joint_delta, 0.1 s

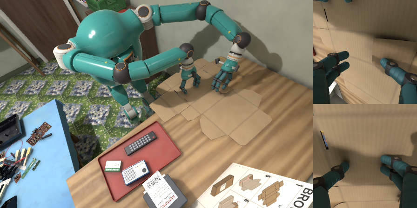R joints 115 2 -74 57 78 -87 -10, 485 202 841, 14 1 -99, 0 100 1, 59, tips 0 -39 146, 12 37 146, -12 38 147. L joints 87 75 -63 73 -60 70 99, 606 294 870, 12 -53 -84, 8 85 -52, 59, tips 0 38 146, 12 -38 146, -12 -38 147. Torso joints 402. Base. Camera 883 -214 1523, -53 25 -81, 60 78 -16

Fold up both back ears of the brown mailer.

R499493493490497499499502t500499500i500504502m500500500 L500496497498497499503501t500500500i500500500m500500500 B500500500
